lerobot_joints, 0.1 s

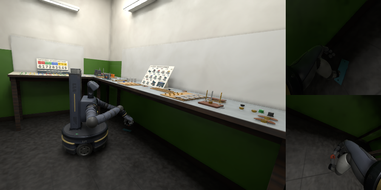R joints 105 90 -91 125 72 -74 45, 452 -393 414, 0 0 -100, 99 -14 0, 5, tips 18 31 106, 18 59 108, 6 44 68, -10 41 61, -22 40 55. L joints 49 47 -62 97 33 -66 57, 599 253 181, 0 0 -100, -99 -12 0, 58, tips 15 -10 124, 24 -83 125, 6 -83 125, -10 -40 66, -22 -39 59. Torso joints 39. Base. Camera 134 -1676 1025, 32 93 -19, 95 -31 8
{"right_j1.pos": 105.2, "right_j2.pos": 90.1, "right_j3.pos": -91.2, "right_j4.pos": 125.1, "right_j5.pos": 72.5, "right_j6.pos": -74.5, "right_j7.pos": 44.6, "right_grip.pos": 5, "right_thumb_x.pos": 17.8, "right_thumb_y.pos": 31.5, "right_thumb_z.pos": 106.2, "right_index_x.pos": 18.5, "right_index_y.pos": 59.4, "right_index_z.pos": 107.8, "right_middle_x.pos": 6.3, "right_middle_y.pos": 44.0, "right_middle_z.pos": 67.6, "right_ring_x.pos": -9.9, "right_ring_y.pos": 41.5, "right_ring_z.pos": 60.6, "right_little_x.pos": -21.8, "right_little_y.pos": 40.3, "right_little_z.pos": 54.5, "left_j1.pos": 49.2, "left_j2.pos": 47.0, "left_j3.pos": -62.2, "left_j4.pos": 96.5, "left_j5.pos": 33.3, "left_j6.pos": -66.3, "left_j7.pos": 56.5, "left_grip.pos": 60, "left_thumb_x.pos": 14.5, "left_thumb_y.pos": -10.3, "left_thumb_z.pos": 124.0, "left_index_x.pos": 23.5, "left_index_y.pos": -83.0, "left_index_z.pos": 124.9, "left_middle_x.pos": 6.1, "left_middle_y.pos": -83.2, "left_middle_z.pos": 125.2, "left_ring_x.pos": -10.1, "left_ring_y.pos": -40.2, "left_ring_z.pos": 66.5, "left_little_x.pos": -21.6, "left_little_y.pos": -39.4, "left_little_z.pos": 59.5, "t1.pos": 39.4, "forward.pos": 0.0, "left.pos": 0.0, "turn_left.pos": 0.0}

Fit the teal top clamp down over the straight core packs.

{"right_j1.pos": 105.2, "right_j2.pos": 90.1, "right_j3.pos": -91.2, "right_j4.pos": 125.1, "right_j5.pos": 72.5, "right_j6.pos": -74.5, "right_j7.pos": 44.6, "right_grip.pos": 2, "right_thumb_x.pos": 17.9, "right_thumb_y.pos": 32.5, "right_thumb_z.pos": 105.3, "right_index_x.pos": 18.3, "right_index_y.pos": 56.2, "right_index_z.pos": 106.3, "right_middle_x.pos": 6.3, "right_middle_y.pos": 44.0, "right_middle_z.pos": 67.7, "right_ring_x.pos": -9.9, "right_ring_y.pos": 41.5, "right_ring_z.pos": 60.7, "right_little_x.pos": -21.5, "right_little_y.pos": 40.3, "right_little_z.pos": 54.5, "left_j1.pos": 49.0, "left_j2.pos": 46.8, "left_j3.pos": -62.2, "left_j4.pos": 96.4, "left_j5.pos": 32.5, "left_j6.pos": -66.7, "left_j7.pos": 57.3, "left_grip.pos": 63, "left_thumb_x.pos": 14.5, "left_thumb_y.pos": -6.8, "left_thumb_z.pos": 124.0, "left_index_x.pos": 23.5, "left_index_y.pos": -86.6, "left_index_z.pos": 124.9, "left_middle_x.pos": 6.0, "left_middle_y.pos": -86.8, "left_middle_z.pos": 125.2, "left_ring_x.pos": -10.4, "left_ring_y.pos": -40.4, "left_ring_z.pos": 66.0, "left_little_x.pos": -21.2, "left_little_y.pos": -39.7, "left_little_z.pos": 59.6, "t1.pos": 39.3, "forward.pos": -0.1, "left.pos": 0.0, "turn_left.pos": 0.0}
